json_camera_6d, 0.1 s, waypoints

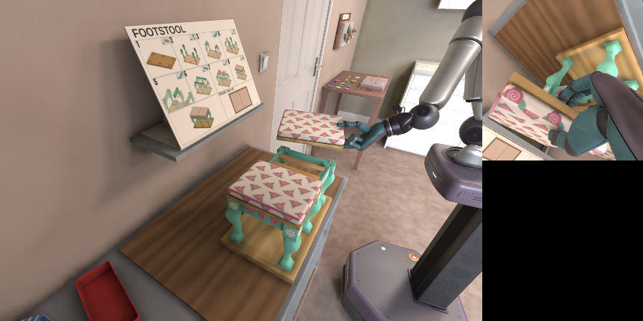R 333 -100 821, -96 -25 15, -11 79 60, 30, tips 14 24 124, 25 69 125, 6 70 125, -10 43 56, -22 42 51. Base. Camera 659, 1 -84 -55
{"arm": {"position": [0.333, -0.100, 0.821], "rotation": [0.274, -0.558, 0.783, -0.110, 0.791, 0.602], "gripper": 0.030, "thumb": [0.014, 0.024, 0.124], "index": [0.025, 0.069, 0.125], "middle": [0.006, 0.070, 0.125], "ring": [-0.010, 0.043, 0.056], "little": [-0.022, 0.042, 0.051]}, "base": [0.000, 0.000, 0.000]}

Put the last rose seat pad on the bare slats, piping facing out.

{"arm": {"position": [0.313, -0.059, 0.776], "rotation": [0.441, -0.530, 0.724, -0.104, 0.771, 0.628], "gripper": 0.016, "thumb": [0.017, 0.054, 0.113], "index": [0.023, 0.054, 0.121], "middle": [0.006, 0.055, 0.121], "ring": [-0.010, 0.043, 0.056], "little": [-0.022, 0.042, 0.051]}, "base": [0.000, -0.001, 0.000]}
